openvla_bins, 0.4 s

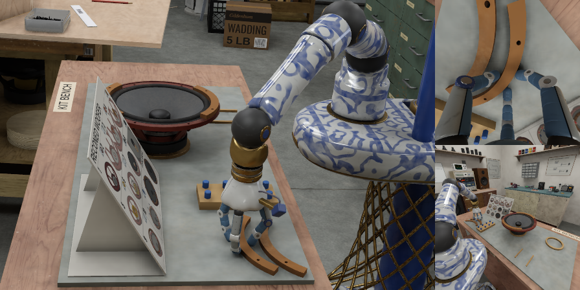R 45 194 1387, -7 90 43, -97 5 -25, 33, tips 0 -24 147, 21 12 147, -22 12 147. Base. Camera 796, 7 -90 -43

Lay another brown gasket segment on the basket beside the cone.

128 127 127 128 128 128 15 128 132 125 122 124 125 134 125 125 128 128 128
